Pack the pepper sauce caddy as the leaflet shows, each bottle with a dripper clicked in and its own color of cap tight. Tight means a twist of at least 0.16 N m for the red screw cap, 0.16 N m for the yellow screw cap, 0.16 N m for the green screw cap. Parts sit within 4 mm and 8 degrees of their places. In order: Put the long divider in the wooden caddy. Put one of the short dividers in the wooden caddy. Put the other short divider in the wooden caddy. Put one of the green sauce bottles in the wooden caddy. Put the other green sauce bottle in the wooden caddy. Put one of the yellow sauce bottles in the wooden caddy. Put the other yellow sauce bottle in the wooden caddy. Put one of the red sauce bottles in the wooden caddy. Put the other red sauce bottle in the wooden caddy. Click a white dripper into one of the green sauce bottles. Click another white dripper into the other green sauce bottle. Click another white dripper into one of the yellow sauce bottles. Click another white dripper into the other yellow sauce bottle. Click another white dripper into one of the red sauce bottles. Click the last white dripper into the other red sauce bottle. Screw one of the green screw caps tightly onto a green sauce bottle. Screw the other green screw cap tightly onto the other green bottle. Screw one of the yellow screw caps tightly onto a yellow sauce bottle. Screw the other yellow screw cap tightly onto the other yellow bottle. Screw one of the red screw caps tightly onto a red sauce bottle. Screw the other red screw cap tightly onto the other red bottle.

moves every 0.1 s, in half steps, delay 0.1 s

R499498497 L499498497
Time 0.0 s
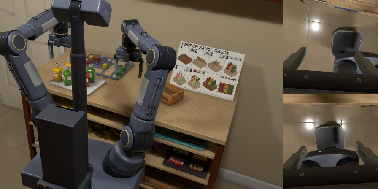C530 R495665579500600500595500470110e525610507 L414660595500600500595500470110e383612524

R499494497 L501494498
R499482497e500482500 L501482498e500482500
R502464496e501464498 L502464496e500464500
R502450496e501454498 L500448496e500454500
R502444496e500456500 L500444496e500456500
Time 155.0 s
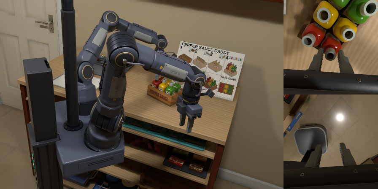C530 R557682500500600500543500410040e491591474 L538710662501600501480501402039e464625654

hold
hold
L496472500
L489448508500498500496
L458456537500482500500
L422488568500462500492
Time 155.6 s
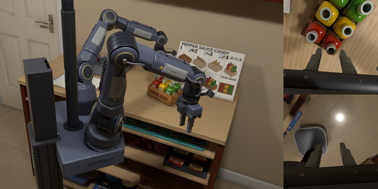C530 R557682500500600500543500410040e491591474 L537703663501600501482501402040e463622653

L401514586498452499500
L397522589498452499497e436494514
L395526589500454500500e441500514
L394526587500452500496
L390526585500452500500
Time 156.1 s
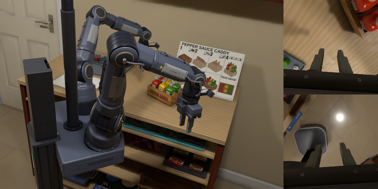C530 R557682500500600500543500410040e491591474 L512708686500600500523500403025e447619655

L390526580500452500500
L390526580500452500500
L390526578500452500500
L390530576499454502500e462522516
L397536568499456502500e466528518
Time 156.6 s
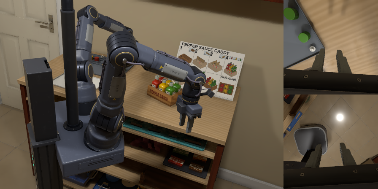C530 R557682500500600500543500410040e491591474 L484715707500600500562500421025e435620657

L432546544500472500500e478530520
L470552518
L495534502502498501500
L498512499502500501500
L500498496
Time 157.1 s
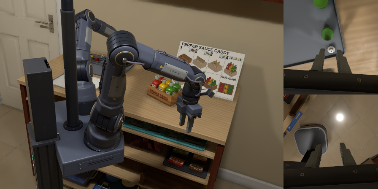C530 R557682500500600500543500410040e491590475 L472726715500600500574500433025e431627662

hold
L498500495
L492516489
L487534482
L489548483
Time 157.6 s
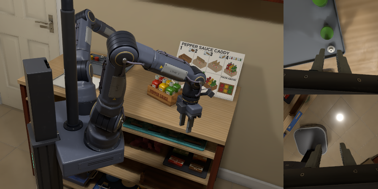C530 R557682500500600500543500410040e491590475 L471728713500600500574500433025e430626661

L496548491
L499532497
hold
L498498499
L499496497500500500475
hold
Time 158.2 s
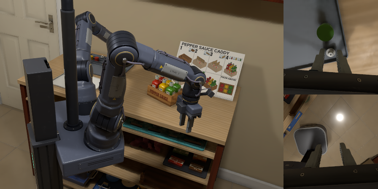C530 R557682500500600500543500410040e491590475 L470736712500600500574500433025e431630663

hold
L498498499
hold
hold
hold
hold
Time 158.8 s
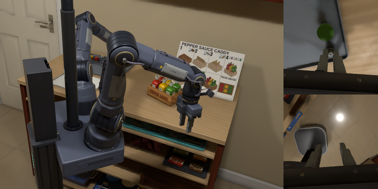C530 R557682500500600500543500410040e491590475 L470736712500600500574500433010e431630663

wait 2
L499468497
L506438497
L540420489500504500500
L577422482500508500500
L607428477500510500500e545488492
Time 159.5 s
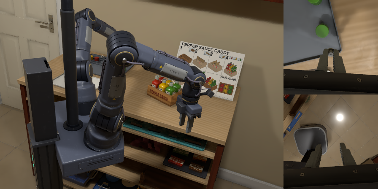C530 R557682500500600500543500410040e491590475 L476724711500600500573500431010e431625660

L618438473500512500500e551500497
L622442469500512500500
L620444468500512500500
L619444467501510498500
L621444466501512498500
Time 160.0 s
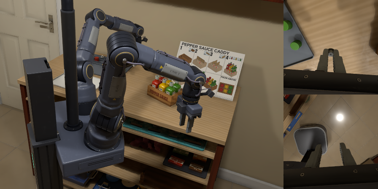C530 R557682500500600500543500410040e491591474 L506708704500600500565500424010e445624659

L618446464500512500500
L612448463500512500500
L591458468500508500500
L564468477501506498500
L533484488
